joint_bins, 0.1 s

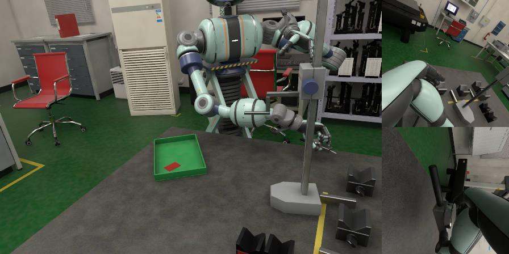R joints 44 4 -50 68 51 -35 -86, 668 110 55, 79 16 -59, -21 98 -1, 10, tips 17 28 108, 19 62 109, 6 44 65, -10 42 56. L joints 63 34 -44 141 33 -105 134, 497 75 386, 50 -70 -51, -76 -64 14, 96, tips 15 12 123, 21 -106 124, 4 -106 125, -13 -107 122. Torso joints 320. Camera 1410 -605 617, -88 23 -42, 29 95 -9

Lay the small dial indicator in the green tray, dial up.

128 128 128 128 128 128 128 0 128 128 128 128 128 129 128 129 128 128 128 128 128 128 128 128 128 128 128 255 128 128 128 128 128 128 128 128 128 128 128 128 128
